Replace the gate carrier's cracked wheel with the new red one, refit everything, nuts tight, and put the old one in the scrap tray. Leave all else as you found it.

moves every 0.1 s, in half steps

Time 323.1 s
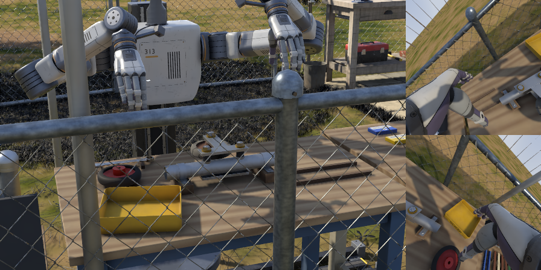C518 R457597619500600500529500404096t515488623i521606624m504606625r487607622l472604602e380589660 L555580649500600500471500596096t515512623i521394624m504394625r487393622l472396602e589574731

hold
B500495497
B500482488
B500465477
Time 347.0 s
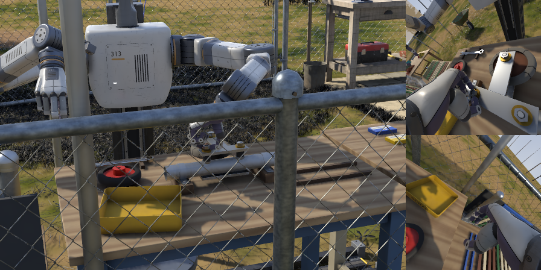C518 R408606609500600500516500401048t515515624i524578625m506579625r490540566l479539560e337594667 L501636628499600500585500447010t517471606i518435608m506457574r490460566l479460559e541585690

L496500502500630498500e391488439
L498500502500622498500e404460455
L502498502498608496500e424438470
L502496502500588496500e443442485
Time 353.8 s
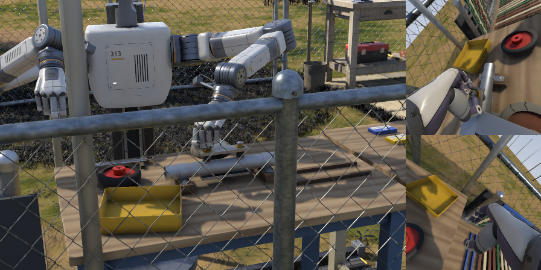C518 R408606609500600500516500401048t515515624i524578625m506579625r490540566l479539560e337594667 L502636629500600500557500582011t518472606i518435607m507457574r490460565l479461559e563573714

L500500498500586500500
L496500498500594500500
L496500498498604500500
L496502498498616500500e440526427
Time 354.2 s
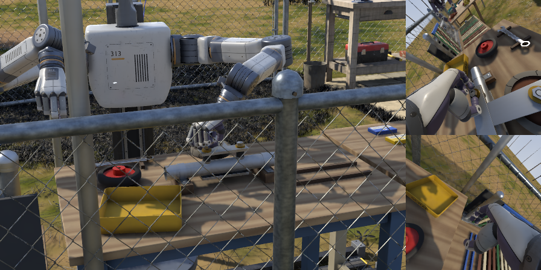C518 R408606609500600500516500401048t515515624i524578625m506579625r490540566l479539560e337594667 L502636628500600500596500529011t518472606i518435607m507457574r490460566l479461559e559583706

L498500500500626500500
L496500500500632498500
L496500502500634498500e387504407
L496502502500634498500
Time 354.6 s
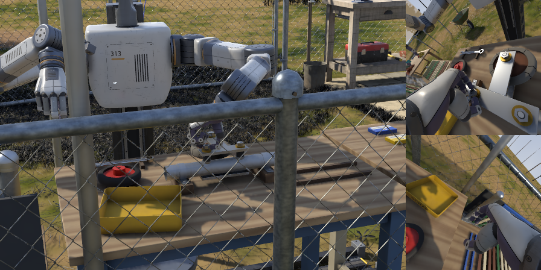C518 R408606609500600500516500401048t515515624i524578625m506579625r490540566l479539560e337594667 L502636628500600499591500458011t518472606i518435607m507457574r490460566l479461559e542586690

L498498502500632498500e389484435
L498500502500622496500e401460451
L500498502500610496500e418438468
L502498502500590496500e441442483
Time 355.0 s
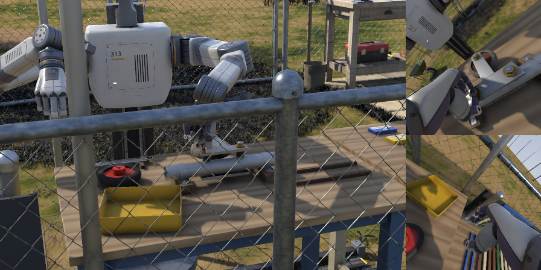C518 R408606608500600500516500401048t515515624i524578625m506579625r490540566l479539560e337594667 L501636629499600500521500402011t518472606i518435607m507457574r490460566l479461559e523579680

L504498502500552498500
L504500500500520498500
hold
hold
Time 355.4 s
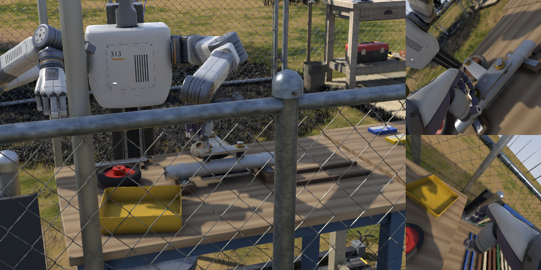C518 R408606609500600500516500401048t515515624i524578625m506579625r490540566l479539560e337594667 L501636629500600500498500400011t518472606i518435607m507457574r490460566l479461559e519576679

L498500500500506500500t500496500i500503500
L498500502500510500500t500495500i500505500
L500500500500510500500
L502500500500502500500i501505500
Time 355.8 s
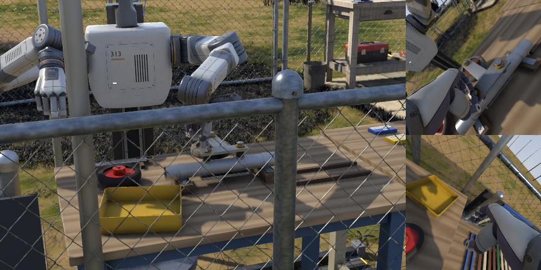C518 R408606609500600500516500401048t515515624i524578625m506579625r490540566l479539560e337594667 L501636629500600500493500400006t518468607i518438608m507457574r490460566l479461559e519575679

L500500500500494500500t500501499i500501499
L500500500500480500500t500499498i501504498m500500498r500500498l500500499
L502502498500442500500t501496497i501505497m500500497r500500497l501500497e518504507
L502500496500400500500t501495497i501506497m500500497
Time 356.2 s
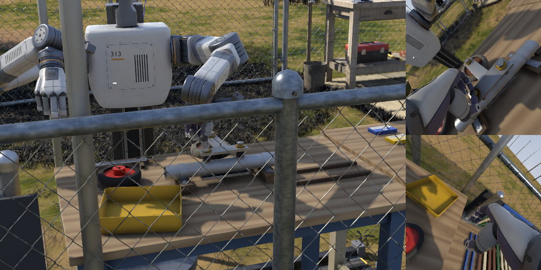C518 R408606609500600500516500401048t515515624i524578625m506579625r490540566l479539560e337594667 L501636629500600500501500400005t518468606i518439607m507457573r490460565l478461559e520576679

L502500496500372500500t501494498i501507497m500500497r500500497e574500532
L504500498500366500500m500500497r500500497l500500498
L504498498500364500500m500500497l500500498
L504498498498362502500m500500497r500500497l500500498
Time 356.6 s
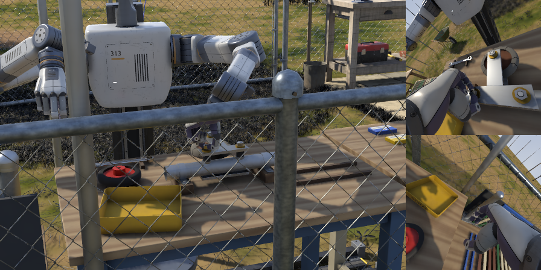C518 R408606609500600500516500401048t515515624i524578625m506579625r490540566l479539560e337594667 L501636629501600500573499432004t518467605i518440607m507456569r490460561l479460555e537576687

L504498498498364502500m500500497l500499498
L504498500498364502500m500500497r500499497l500499498e599474597
L502500500498372502500
L502500502498380502500m500499497l500499498e548442576
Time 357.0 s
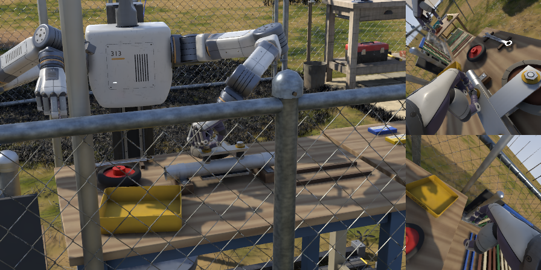C518 R408606609500600500517500401048t515515624i524578625m506579625r490540566l479539560e337594667 L502636628501600500597499524004t518467606i518440607m507456565r490459558l479459553e555571704

L500498502498396502500r500499498
L500498502498414502500e496418534
L498500500498426502500
L498500500500432500500r499498499
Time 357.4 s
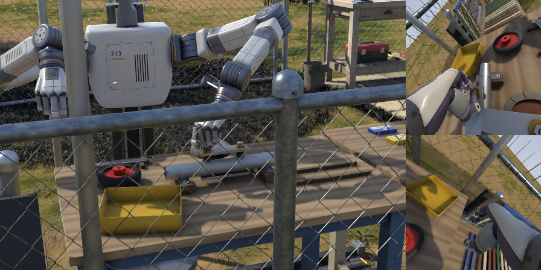C518 R408606609500600500516500401048t515515624i524578625m506579625r490540566l479539560e337594667 L503636629500600500566500575004t518467606i518440607m507455563r490459556l478459551e556557712

L498500502500436500500e448416497
L498500502500444500500e464448498
L498500500500450500500e478474497
L500500500500452500500e484486493
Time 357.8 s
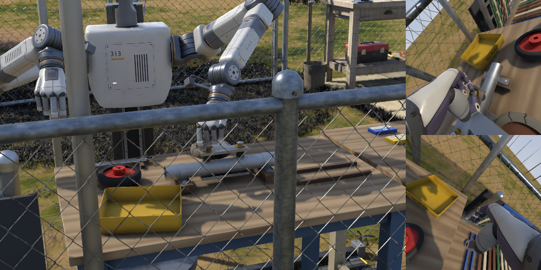C518 R408606609500600500516500401048t515515624i524578625m506579625r490540566l479539560e337594667 L503636629499600500533500595004t517467606i518440607m507455563r490457556l478459551e549545712

L498500500500452498500e494500490
L498500500500446498500e505520488
L498500500502424498500e511544477
L498500500500400500500e506566460
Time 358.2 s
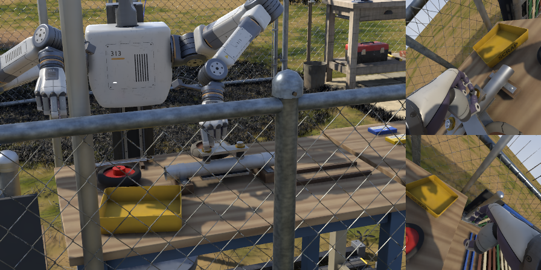C518 R408606609500600500516500401048t515515624i524578625m506579625r490540566l479539560e337594667 L503636629500600500503500600004t517467606i518440607m507455563r490457556l478459551e549548710

L498500500500380498500e485570439
L498500500500370498500
L496500500502364498500
L496500500502364498500e406508420
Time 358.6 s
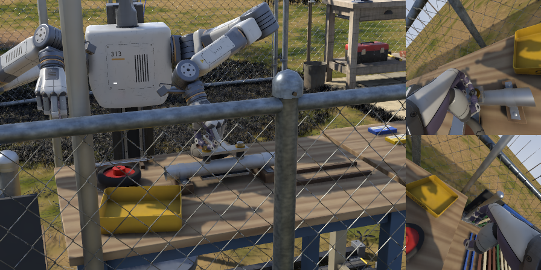C518 R408606609500600500516500401048t515515624i524578625m506579625r490540566l479539560e337594667 L502635630499600500425500566004t517467606i518440607m507455563r490457556l478459551e543557698

L496500500502364498500
L496500498502364500500e409516438
L496500498502364500500
L496500498502366500500
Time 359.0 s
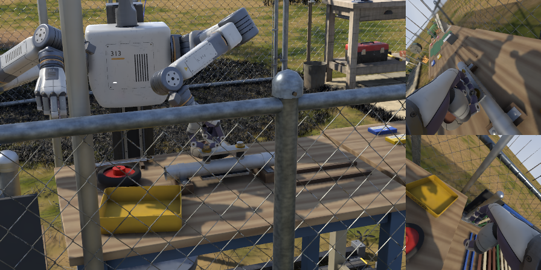C518 R408606609500600500516500401048t515515624i524578625m506579625r490540566l479539560e337594667 L502635630500600499402499482004t517467606i518440607m507455563r490457556l478459551e526560686

L496500498502404500500e456534470
L498500498502452500500
hold
hold
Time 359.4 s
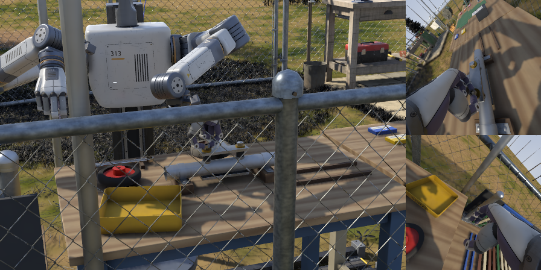C518 R408606609500600500516500401048t515515624i524578625m506579625r490540566l479539560e337594667 L502635630501600499418500443004t517467606i518440607m507455563r490457556l478459551e521564682

hold
L500502500502506502500t502497499i501504498
L500502500502518502500t500499500i500501500
L502502500502558502500t500502500i500498500
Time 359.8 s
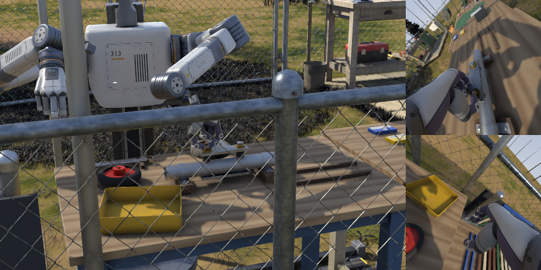C518 R408606609500600500516500401048t515515624i524578625m506579625r490540566l479539560e337594667 L502635630501600499415500447005t517467606i518439608m507455563r490457556l478459551e521564682

L502502500502600500500t500504501i500496500e539468528
L504502500502626500500t500504501
L502500502502632500500t500502500e567462551
L504500500502632500500
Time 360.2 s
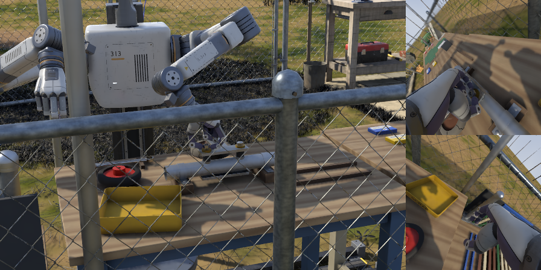C518 R408606609500600500516500401048t515515624i524578625m506579625r490540566l479539560e337594667 L502636629500600500401500517010t517471607i518435608m507455563r490457556l478459551e531558689

L502500500500634500500e588482570
L502500498500632500500i499500500m500501505r500502504l500501502
L502500498500630500500m500500506r500501504l501502505e594510580
L502500498500622500500m499499507r500502507l500501504
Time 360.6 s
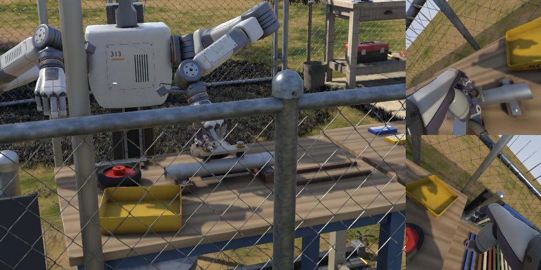C518 R408606609500600500516500401048t515515624i524578625m506579625r490540566l479539560e337594667 L502636629500600501451500587010t517471606i518435608m507456567r490459559l478460553e548557703

L502500498498612502500m499500506e565520563
L502500496498600502500r500501505l500500502
L502498496500588502500m500501503r500500502
L502500496500578502500r500500502
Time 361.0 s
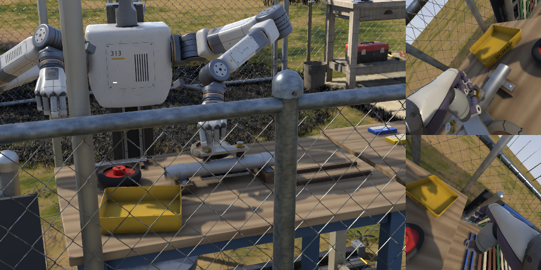C518 R408606609500600500516500401048t515515624i524578625m506579625r490540566l479539560e337594667 L502636629501600500518500598010t517471606i517435608m506457573r490460564l478460557e558560713

L500500496500574500500l501500502e525552511
L502500496498574500500m500500501r500500501e526580505
L500500498500576500500r500500501e520586497
L502500498500578500500l500500501
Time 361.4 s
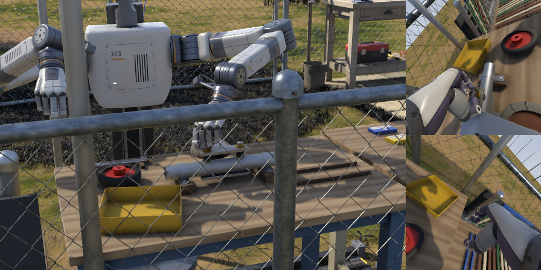C518 R408606609500600500516500401048t515515624i524578625m506579625r490540566l479539560e337594667 L502636629500600500562500579010t517471606i517435608m506457574r490460566l479460559e563573714

L500502498500584500500
L498502498500596500500
L496502498500604500500e459534442
L496500498500618500500
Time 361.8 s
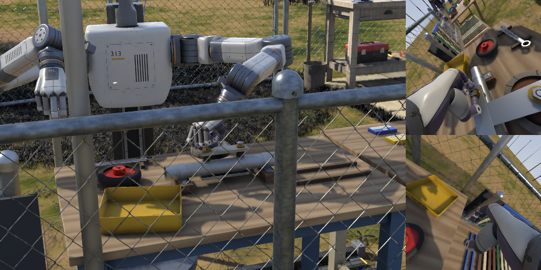C518 R408606609500600500516500401048t515515624i524578625m506579625r490540566l479539560e337594667 L502636628500600500595500530010t517471606i517435608m506457574r490460566l478460559e559582706

L496500500500628500500
L496500500500634500500e399512407
L496500502500634498500
L496500502500632498500
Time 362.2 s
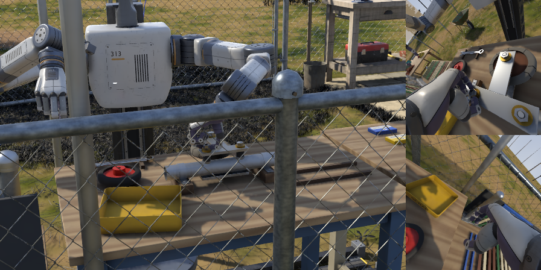C518 R408606608500600500516500401048t515515624i524578625m506579625r490540566l479539560e337594667 L502636628499600499586500448010t517471606i517435608m506457574r490460566l478460559e542585690

L496500504500634498500e387486431
L498500502500620496500e403460451
L500498500500610496500e418440470
L502498502500588496500e443444485
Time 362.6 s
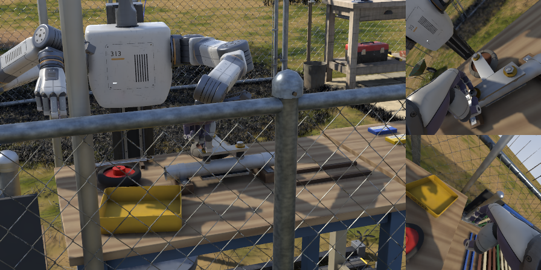C518 R408606608500600500516500401048t515515624i524578625m506579625r490540566l479539560e337594667 L501636629499600500530500405010t517471606i517435608m506457574r490460566l478460559e523579680

L502498502500552498500
L504500500500520498500
hold
hold
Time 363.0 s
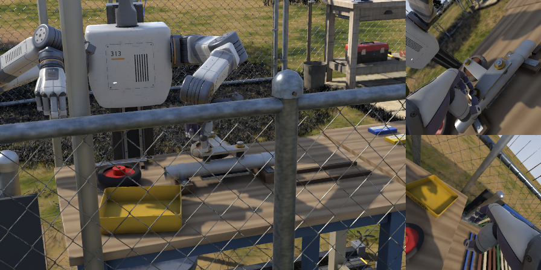C518 R408606609500600500516500401048t515515624i524578625m506579625r490540566l479539560e337594667 L501636629500600500498500400010t517471606i517435608m506457574r490460566l478460559e519575679

L500500500500510500500t500497500i500504500
L498500502500522500500t500495500i500505500
hold
L500500500i500503500
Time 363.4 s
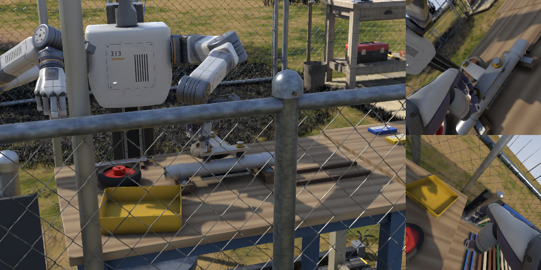C518 R408606609500600500516500401048t515515624i524578625m506579625r490540566l479539560e337594667 L501636629500600500488500401005t517468606i518438608m506457574r490460566l478460559e519575679

L500500500500494500500t501499499i501503498r500500499
L500500500500482500500t501495497i502507496m500500497r500500497l501500498e500498500
L500500498500442500500t501492495i502510494
L502500496498402500500i501509496m500500497r500500497l501500497
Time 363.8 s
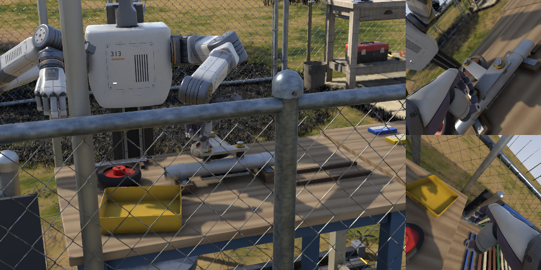C518 R408606609500600500516500401048t515515624i524578625m506579625r490540566l479539560e337594667 L501636629500600500502500400004t518467606i519440607m506457571r490460564l479460558e519575679

L504500496498374500500t501491496i501510496m500500497r500500497e571506529
L504498498500368500500m500500497l501500498
L502498498500370500500m500500497r500500497l500500498
L502500498500366502500m500500497l500500498
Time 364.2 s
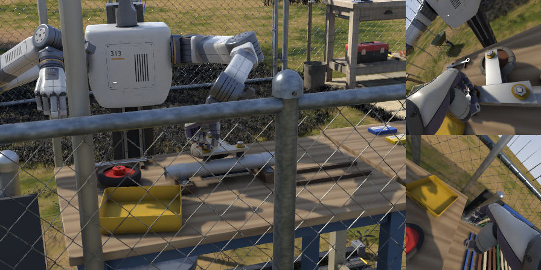C518 R408606609500600500516500401048t515515624i524578625m506579625r490540566l479539560e337594667 L501636629501600500576499435003t517467606i518440608m506457568r490460561l479460555e535576686

L504498498498366502500
L504498500498368502500m500500497r500499497l500499498e601476593
L504498500498370500500
L502500500498372500500e558444583
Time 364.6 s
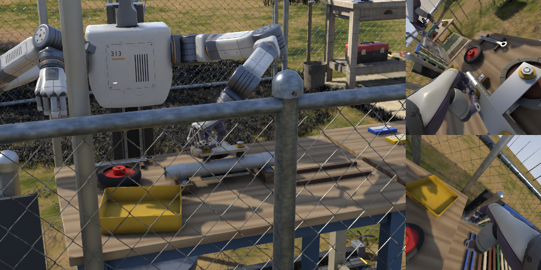C518 R408606609500600500517500401048t515515624i524578625m506579625r490540566l479539560e337594667 L502636628501600501599499516003t518467606i518440608m506457565r490459558l478459553e554572703

L502500502498386502500m500499498r500499499l500499498e529428563
L500498502496402502500
L498500500498412500500
L498500500500426500500m500499500r500499499
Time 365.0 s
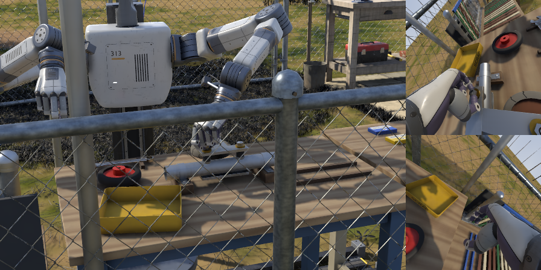C518 R408606609500600500516500401048t515515624i524578625m506579625r490540566l479539560e337594667 L503636629500600500566500575004t517467606i518441608m506456563r490458557l478458551e556557712

L500498502500440500500e450416500
L500500502500448500500e466452498
L500500500500450500500e480474497
L500500500500450500500e488488495
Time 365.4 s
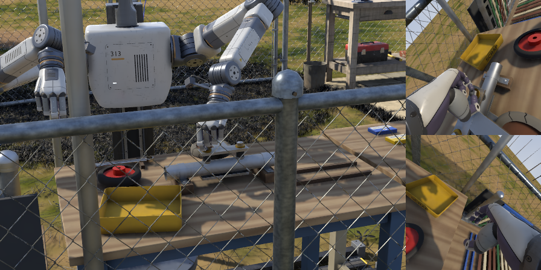C518 R408606608500600500516500401048t515515624i524578625m506579625r490540566l479539560e337594667 L503636629499600500534500594004t517467606i518440608m506455563r490458556l478458551e549546712

L498500502502442498500e498508490
L498500500500428498500e507532484
L498500500500414498500e513552473
L498500500498400498500e504568456
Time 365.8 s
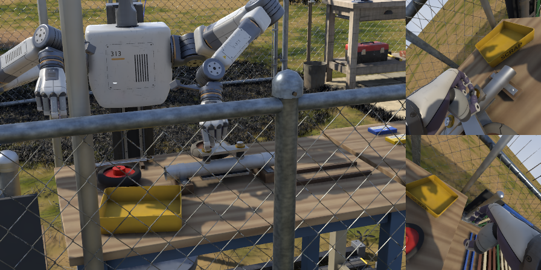C518 R408606609500600500516500401048t515515624i524578625m506579625r490540566l479539560e337594667 L503636629500600500490500599004t517467606i518440608m506455563r490458556l478458551e550550709

L498500500500384500500e477560437
L498500500500372500500
L498500500502368498500
L496500500502368498500e406510422
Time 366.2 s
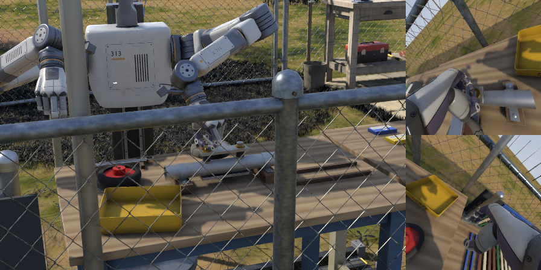C518 R408606609500600500516500401048t515515624i524578625m506579625r490540566l479539560e337594667 L502635630499600499422500562004t517467606i518441608m506455563r490458556l478458551e542558697

L496500500502368498500e407514430
L496500500502366500500e411518440
L496500498502366500500
L496500498502396500500
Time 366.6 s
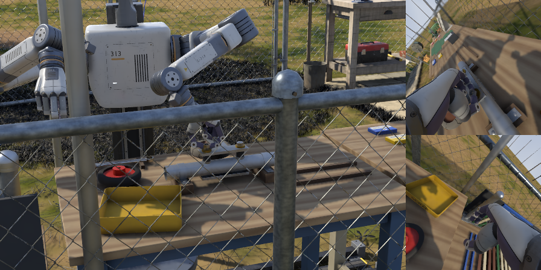C518 R408606609500600500516500401048t515515624i524578625m506579625r490540566l479539560e337594667 L502635630500600499402500481004t517467606i518440608m506455563r490458556l478458551e526561686

L498500500504444500500
L498500500
hold
hold
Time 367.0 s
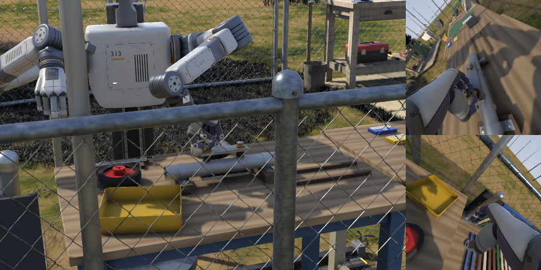C518 R408606609500600500516500401048t515515624i524578625m506579625r490540566l479539560e337594667 L502635630501600499410500457004t517467606i518440608m506455563r490458556l478458551e523564683

L500488500e498490502
L500474500500502502500e500480506
L506458502500516500500e509466516
L518454507500536500500
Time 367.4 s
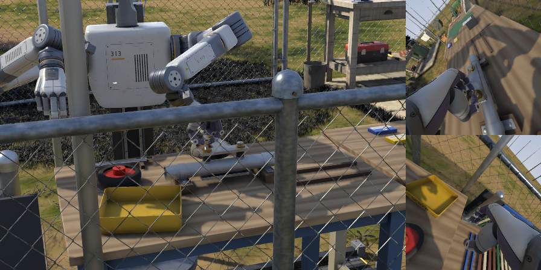C518 R408606608500600500516500401048t515515624i524578625m506579625r490540566l479539560e337594667 L502631630500600499408500460004t518467606i518440608m506455563r490458556l478458551e523561684

L559464517500558500500
L600482529502572500500
L628498536502580500500e629480602
L634502538500582500500e632492620
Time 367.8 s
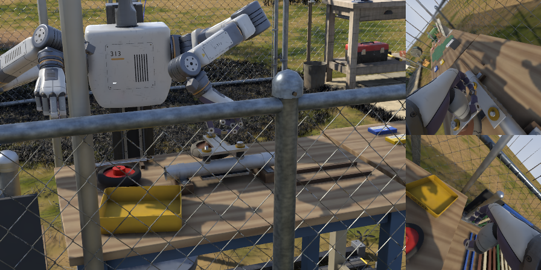C518 R408606608500600500517500401048t515515624i524578625m506579625r490540566l479539560e337594667 L518627634500600500400500503004t518467606i518440608m506455563r490458556l478458551e541555698

L630502538500582500500e635524634
L628504538500584500500e633556648
L626518536500586500500e618584652
L626536532500588500500
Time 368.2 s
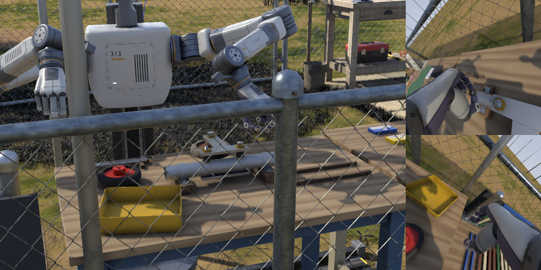C518 R408606609500600500516500401048t515515624i524578625m506579625r490540566l479539560e337594667 L542628641500600500417500556004t518467606i518440608m506455563r490458556l478458551e566563724

L617562524500588500500
L603578517500584500500e544586612
L583588512498570498500e524566573
L560588507498552498500
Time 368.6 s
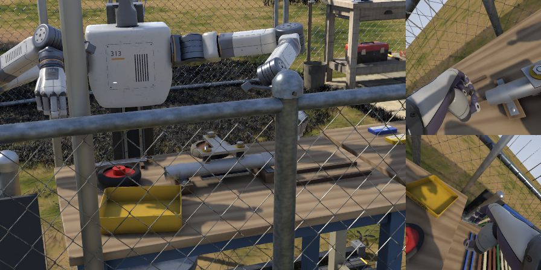C518 R408606609500600500516500401048t515515624i524578625m506579625r490540566l479539560e337594667 L562641645500600500458500591004t518467606i518440608m506455563r490458556l478458551e576579746

L534584504498530500500
L514576501
L504562500500502500500e499520488
L502544498e499516488
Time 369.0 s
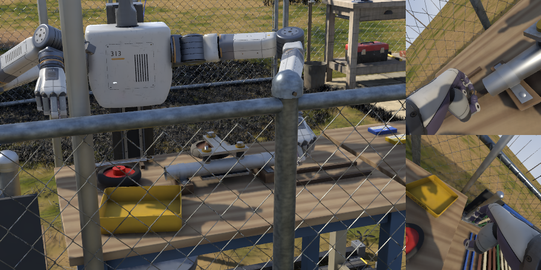C518 R408606609500600500516500401048t515515624i524578625m506579625r490540566l479539560e337594667 L567656645500600500471500596004t518467606i518440608m506455563r490458556l478458551e576583747

L500530500e500512494
L500520500
L500512500
hold
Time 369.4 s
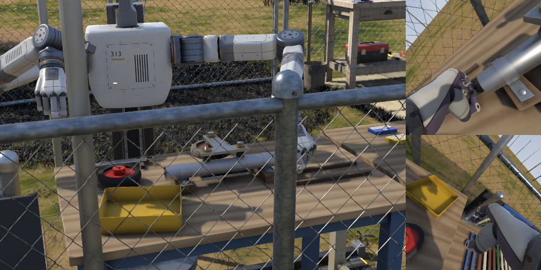C518 R408606609500600500516500401048t515515624i524578625m506579625r490540566l479539560e337595667 L567660645500600500470500596004t518467606i518440608m506455563r490458556l478458551e576584746

hold
hold
Lt501496498i501505497
Lt500501500i500501500
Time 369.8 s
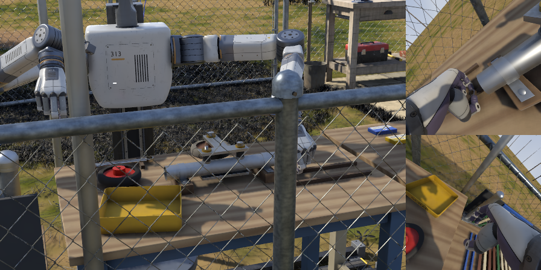C518 R408606609500600500516500401048t515515624i524578625m506579625r490540566l479539560e337595667 L567660645500600500470500596004t518467606i518440608m506455563r490458556l478458551e576584746

Lt500502500i500498500
Lt500505502i500496500
Lt500504500
hold
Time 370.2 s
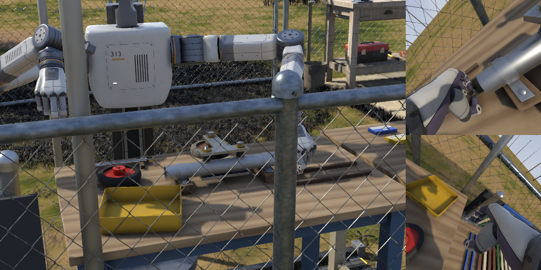C518 R408606609500600500516500401048t515515624i524578625m506579625r490540566l479539560e337595667 L567660645500600500470500595011t518471607i518436608m506455563r490458556l478458551e576584746

Lt500500499i500498500m500501504r500502503l500501501
Lm500502507r500502506l501502505
Lm500502508r500500505l500501504
Lm500500506r500500503l500500505
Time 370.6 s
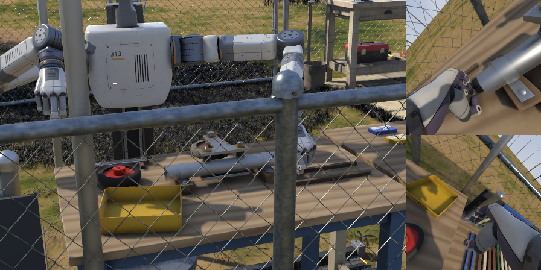C518 R408606609500600500516500401048t515515624i524578625m506579625r490540566l479539560e337594667 L567660645500600500470500596010t518471606i518435608m506457570r490459561l478460555e576584746

L500488500m500499504r500500502l500501504
L498466500m500499503l501501504
L498436500500510500500m500500502r500500502
L498412500500526500500r500500502
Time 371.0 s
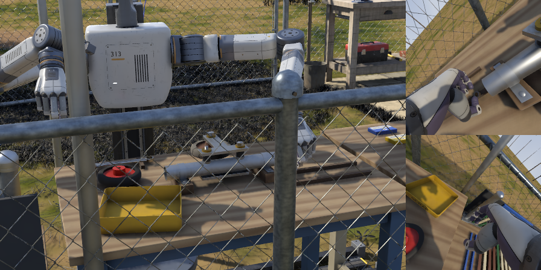C518 R408606609500600500516500401048t515515624i524578625m506579625r490540566l479539560e337595667 L567653645500600500474500597011t518471606i518435608m506456574r490459564l479461559e576584747

L496396500500548500500l500500501
L492384498500566500500r500500502
L486388497500580500500
L474408493500592500500
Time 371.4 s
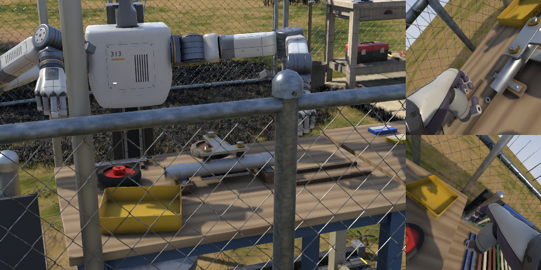C518 R408606609500600500516500401048t515515624i524578625m506579625r490540566l479539560e337595667 L565631645501600500518500598011t518471606i518435608m506456574r491460566l479461560e576581751

L462436492502602500500e491478448
L457460490502610500500e487480429
L455476488500618500500e480484409
L453492488500620502500e471494393
